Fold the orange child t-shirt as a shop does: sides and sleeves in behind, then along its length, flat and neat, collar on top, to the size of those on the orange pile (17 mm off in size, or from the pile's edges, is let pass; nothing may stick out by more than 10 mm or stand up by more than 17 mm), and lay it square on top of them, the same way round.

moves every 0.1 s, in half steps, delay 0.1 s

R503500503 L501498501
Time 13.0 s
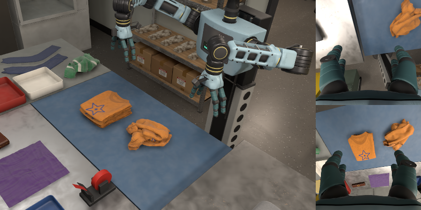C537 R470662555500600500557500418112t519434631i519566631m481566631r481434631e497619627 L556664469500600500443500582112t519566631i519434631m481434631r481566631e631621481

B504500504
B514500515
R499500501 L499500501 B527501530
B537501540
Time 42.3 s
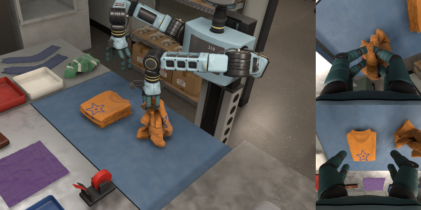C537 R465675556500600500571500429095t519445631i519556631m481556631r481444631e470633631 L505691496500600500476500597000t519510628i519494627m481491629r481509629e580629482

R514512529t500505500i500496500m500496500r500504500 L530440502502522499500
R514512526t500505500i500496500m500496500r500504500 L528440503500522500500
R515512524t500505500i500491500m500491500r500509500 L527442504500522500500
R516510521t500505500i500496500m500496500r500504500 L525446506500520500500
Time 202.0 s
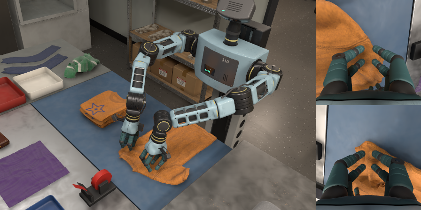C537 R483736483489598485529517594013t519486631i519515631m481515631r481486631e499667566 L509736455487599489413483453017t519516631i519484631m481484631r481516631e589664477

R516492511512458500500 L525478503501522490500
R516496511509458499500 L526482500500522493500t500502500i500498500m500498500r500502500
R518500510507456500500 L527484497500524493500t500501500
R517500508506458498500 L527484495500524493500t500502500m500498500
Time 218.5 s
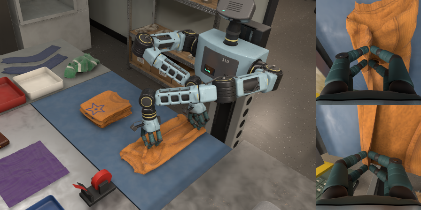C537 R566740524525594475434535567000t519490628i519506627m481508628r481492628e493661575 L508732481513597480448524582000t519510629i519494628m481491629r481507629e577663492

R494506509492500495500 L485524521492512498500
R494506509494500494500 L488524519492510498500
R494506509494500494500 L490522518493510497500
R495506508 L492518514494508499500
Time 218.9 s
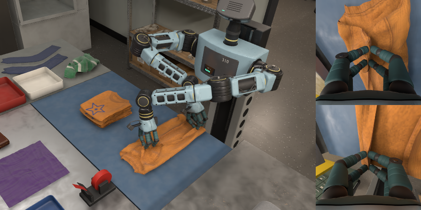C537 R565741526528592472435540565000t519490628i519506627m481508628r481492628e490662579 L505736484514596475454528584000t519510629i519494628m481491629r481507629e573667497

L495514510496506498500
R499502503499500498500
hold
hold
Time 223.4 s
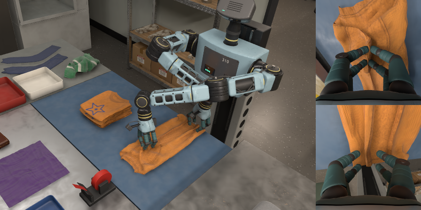C537 R562740527487598514431481570035t519475631i519525631m481526631r481474631e511656557 L504739485514595473457531585000t519510629i519494628m481491629r481507629e571669501

R480500520
R479500523
R479500523
R479500523
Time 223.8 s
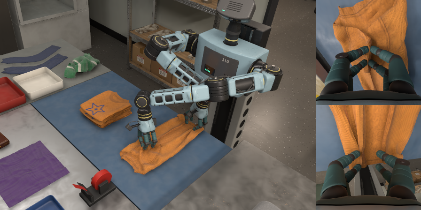C537 R559741530486598514431480569035t519475631i519525631m481526631r481474631e509655559 L504739485514595473457531585000t519510629i519494628m481491629r481507629e572669501

R479502523
R479502523
R480502524
R481502522
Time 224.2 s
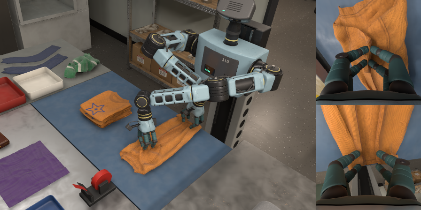C537 R555741533486598514431480569035t519475631i519525631m481526631r481474631e505654562 L504739485514595473457531585000t519510629i519494628m481491629r481507629e572669501

R484502520
R487498513
R489492509
R492484505
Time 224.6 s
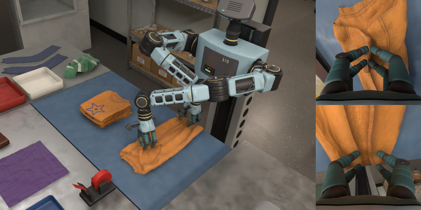C537 R552741537486598514431480569035t519475631i519525631m481526631r481474631e502654565 L504739485514595473457531585000t519510629i519494628m481491629r481507629e572669501

R494478506
R494472506
R496472505
R498474501
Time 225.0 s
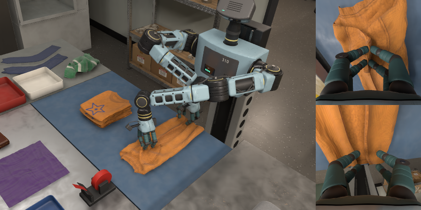C537 R550738537486598514431480569035t519475631i519525631m481526631r481474631e501652567 L504739485514595473457531585000t519510629i519494628m481491629r481507629e572669501

R500480500
R500488500
hold
hold
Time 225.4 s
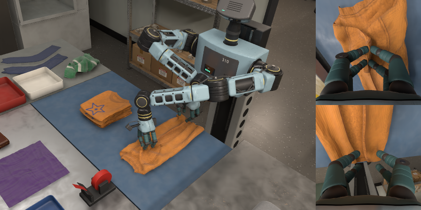C537 R550735538486598514431480569035t519475631i519525631m481526631r481474631e500650569 L504739485514595473457531585000t519510629i519494628m481491629r481507629e572669501

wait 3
R501498502i500499500m500499500r500501500
R499498503499500498500t500501500 Lt500477487i500532476m500534475r500467475
R497498507498500497500t500505498i500493498m500493498r500508498 Lt500478488i500531478m500533477r500468477
R495500508495500496500t500504500i500497500m500496500r500503500 L504496502t500479488i500530479m500532477r500469478
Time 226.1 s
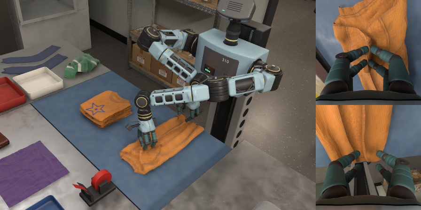C537 R550734538486598514431480570034t519475631i519525631m481525631r481475631e500650569 L504739485514595473457531585000t519510629i519494628m481491629r481507629e572669501

R493500511495500496500t500508498i500488497m500488497r500512497 Lt499484492i500522486m500525485r500476485
R491498513494500494500t500502501i500498501m500498501r500501501 Lt499497499i500504498m500507497r500495497
R489498516494500494500t500507498i500489497m500490497r500512497 L503496501t499506502i500490503m500493502r500509502
R487498517494500494500t500501501i500501501m500501501r500499501 L503496501t500510502i500485503m500488502r500514502
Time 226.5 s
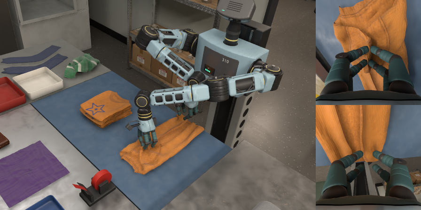C537 R548734539489599511430484570020t519481630i519517630m481517630r481483630e498650572 L504739485514595473457531585001t519511629i519494628m481491629r481507629e572669501

R487500517493500493500t500505499i500492498m500492498r500509498 L503496501503500501500t500512502i500483503m500486502r500516502
R487502517493500493500t500501501i500501502m500501502r500498502 L504496500507500503500t500507501i500489501m500490501r500510501
R487504517492500491500t500506498i500491497m500491497r500510497 L504496500515500509500t500504501i500494501r500506501
R487508520492500491500t500501501i500501502m500501502r500499502 L506496498525500513500t500503500i500496500m500496500r500504500
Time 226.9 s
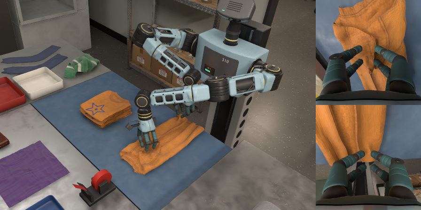C537 R546735542493600507430490571012t519485630i519513630m481513630r481487630e493650578 L504738485513596475457529586027t519521631i519478631m481479631r481522631e572669500

R487510517490500492500t500505498i500491497m500492497r500509497 L505496497528500515500t500503500
R488512519490500492500t500500502i500503502m500502502r500497502e480504543 L505496497527500513500t500503500m500497500
R491512515493500493500t500504499i500493498m500493498r500507497 L503496498524500511500
R493508511t500498501i500504502m500504502r500495502 L503498501518500510500i500499500
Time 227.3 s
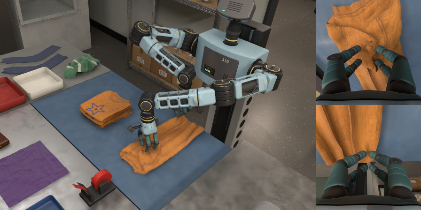C537 R544736545498600501429498571004t519489630i519509629m481510629r481491629e489651586 L504738485506599489455512589033t519525631i519475631m481475631r481525631e576667492

R497504507498500497500t500499501m500503502 L503498501
Ri500505502
Rt500499501
hold
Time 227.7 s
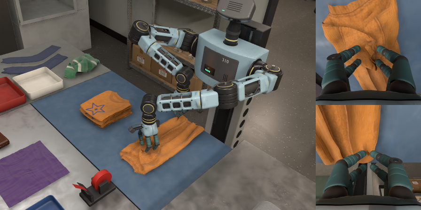C537 R543737546500600500429500571008t519488631i519512631m481512631r481488631e488651589 L504738485502600495455505589034t519525631i519475631m481475631r481525631e578667489

hold
R503502501 L506500501503498501500
R502504499 L510502501507496503500
R500506500 L513504501510496505500
R499508498 L517504504515494509500
R499510498 L519504504519492512500
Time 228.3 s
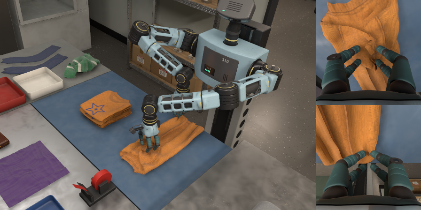C537 R543738546500600500429500571009t519487631i519512631m481512631r481487631e488652589 L505738485501600498454502589034t519525631i519475631m481475631r481525631e580667487

R501510497 L519504504522492512500
R502510499 L518504505523492514500
R502510499 L515506505523490514500
R500512500 L510504505522490512500
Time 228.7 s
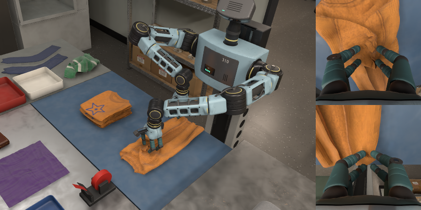C537 R542740545500600500429500571009t519487631i519512631m481512631r481487631e488653588 L508739486494599510450489586034t519525631i519475631m481475631r481525631e586668480

R500512500 L508504505518492510500
R501512502 L500502512
R501512502 L492502521
R501510502 L484502531503500501500
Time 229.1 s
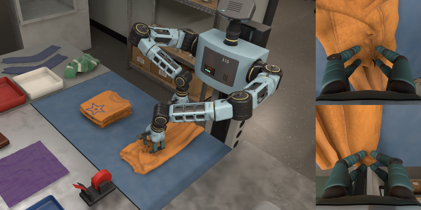C537 R542742545500600500429500571009t519487631i519512631m481512631r481487631e488654588 L508740487487597520447477582034t519525631i519475631m481475631r481525631e590670476

R501508502 L481502533
R501506502 L480502532
R503504501 L482502531
R503504501 L483500530
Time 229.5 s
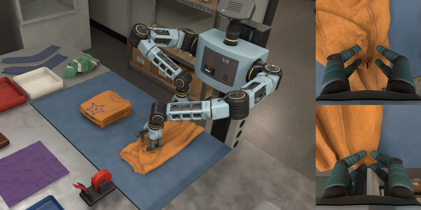C537 R542743545500600500429500571009t519487631i519512631m481512631r481487631e488655587 L505741492487597521447476581034t519525631i519475631m481475631r481525631e587671478

L483500530
R500502500 L483498530
R500502500 L483498530
L485498528
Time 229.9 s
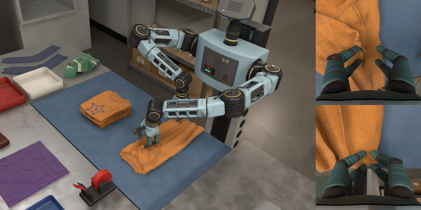C537 R542744545500600500429500571009t519487631i519512631m481512631r481487631e488655587 L502741497487597521447476581034t519525631i519475631m481475631r481525631e584671482

L487500525
R503500501 L488500519
L492500514
hold
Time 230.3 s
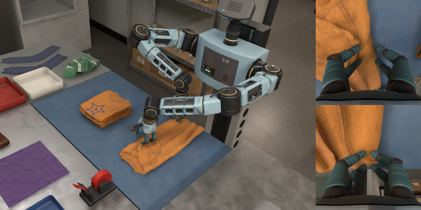C537 R542744545500600500429500571009t519487631i519512631m481512631r481487631e488655587 L499741501487597521447476581034t519525631i519475631m481475631r481525631e581672485

L500498504
hold
hold
R503500501499500503500 L503500501
R503500501498500504500
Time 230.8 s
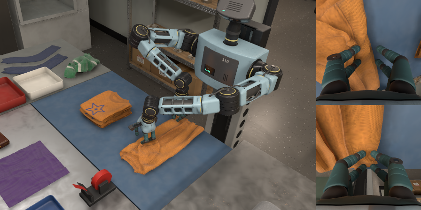C537 R542744545500600500429500571009t519487631i519512631m481512631r481487631e488655587 L498741502487597521447476581034t519525631i519475631m481475631r481525631e581672486

R503500501497500507500 L503504501
R503498501496500509500 L503504501
R503498501496500512500 L503506501
R504498500495500515500 L503506501
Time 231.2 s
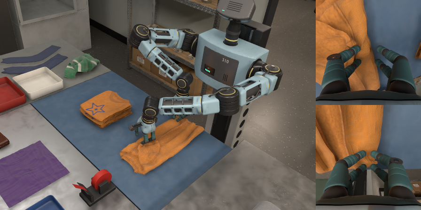C537 R542744545496600498429499571009t519487631i519512631m481512631r481487631e489655586 L498742502487597521447476581034t519525631i519475631m481475631r481525631e581672486

R506500501495500515500 L503506501
R506500501495502515500 L503504501
R505500504496502512500 L503502501
R506502506 L503502501
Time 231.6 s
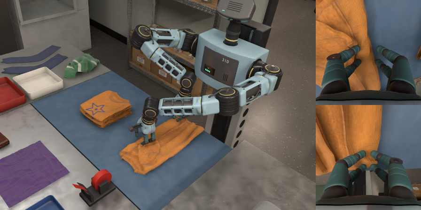C537 R542744545488599496430495571009t519487631i519512631m481512631r481488631e491654582 L498743502487597521447476581034t519525631i519475631m481475631r481525631e581673486

R507502507499500506500
R509502506
R510502508r500499501
R510502508
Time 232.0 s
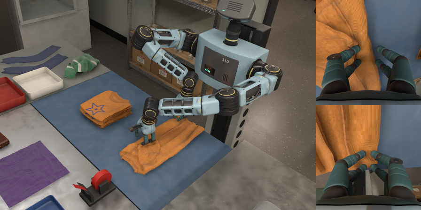C537 R543744546485599495430493572009t519487631i519512631m481512631r481488630e492653579 L499743502487597521447476581034t519525631i519475631m481475631r481525631e581673486

R508502509r500498501
R507500507
R507500507r500497501
Rr500497502
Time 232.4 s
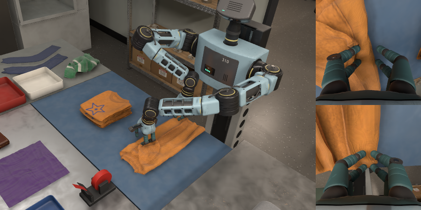C537 R544744547485599495430493572009t519487631i519512631m481512631r481489630e492654579 L499743502487597521447476581034t519525631i519475631m481475631r481525631e581673486

R505502504r500497502
Rr500497502
Rr500496501 Li500499501
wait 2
R501494502501500497500i500501500m500501500r500495501 L502490499497498499500
R500484500503500493500t500499500i500502500m500502500r500494502 L503478498495496496500i500499500
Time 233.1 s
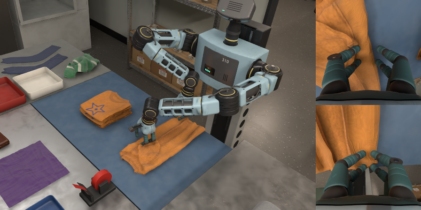C537 R545744547485599495430493572009t519487631i519512631m481512631r481488631e492654579 L499743502487597521447476581034t519525631i519475631m481475631r481525631e581673486

R496474498504500488500 L502466496491494494500
R494464494503502486500t500498500i500502500m500502500r500496501 L505458492490490492500
R490460495501508487500t500498500r500500499e484480546 L506454487490482492500
R486458492500514488500t500497500i500502500m500502500 L510456482491474494500i500501500
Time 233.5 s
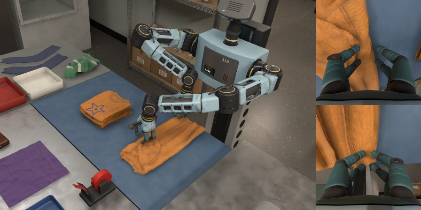C537 R544741547490599497430496572012t519486631i519514631m481514631r481483632e490652583 L499739501489598517444480581035t519525631i519474632m481475631r481525631e580670487

R481460493499520491500t500498500 L514458477494470494500
R476460492499522491500t500498500i500502500m500503500r500499499 L516462473495466496500
R471462492499524491500i500502500m500502500r500499500 L518464469495466496500
R468466490499522491500t500498500i500503500m500502500r500498500 L522470464495466496500
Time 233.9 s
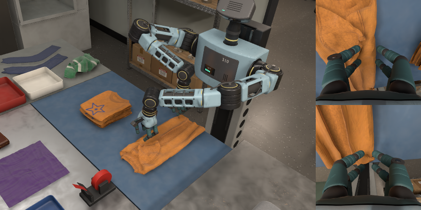C537 R541734546496600497437500578016t519484631i519516631m481516631r481484631e488649591 L500732497491599511431486571035t519525631i519475632m481475631r481525631e581665485

R463470490499522491500i500502500 L525474461494466494500e518472487
R460474490497522492500t500498500i500502500m500502500r500498500 L527478457494466494500
R459480491497522492500 L527482457495468496500
R461486491498520494500i500501500m500502500 L528486459495472496500
